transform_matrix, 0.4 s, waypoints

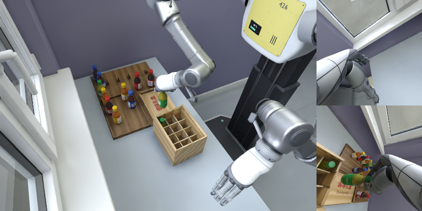R 541 -80 256, -21 -53 -82, 92 -38 1, 9, tips 16 34 134, 17 68 135, 7 49 68, -11 47 60. L 566 412 331, 0 0 -100, -98 -17 0, 104, tips 9 10 133, 25 -112 135, 7 -113 135, -11 -113 131. Base. Camera 867 538 964, -28 -58 -76, -90 43 0
right matrix: 0.319 0.923 -0.214 0.541 0.756 -0.384 -0.530 -0.080 -0.571 0.007 -0.821 0.256; gripper: 0.009; thumb: 0.016 0.034 0.134; index: 0.017 0.068 0.135; middle: 0.007 0.049 0.068; ring: -0.011 0.047 0.060
left matrix: 0.174 -0.985 -0.001 0.566 -0.985 -0.174 -0.003 0.412 0.003 0.001 -1.000 0.331; gripper: 0.104; thumb: 0.009 0.010 0.133; index: 0.025 -0.112 0.135; middle: 0.007 -0.113 0.135; ring: -0.011 -0.113 0.131
base: 0.000 0.000 0.000

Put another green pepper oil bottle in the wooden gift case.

right matrix: 0.512 0.780 -0.358 0.499 0.637 -0.625 -0.451 -0.030 -0.576 0.002 -0.818 0.280; gripper: 0.000; thumb: 0.018 0.049 0.129; index: 0.019 0.054 0.131; middle: 0.007 0.048 0.068; ring: -0.011 0.046 0.060
left matrix: 0.174 -0.985 0.000 0.566 -0.985 -0.174 -0.001 0.412 0.001 0.000 -1.000 0.332
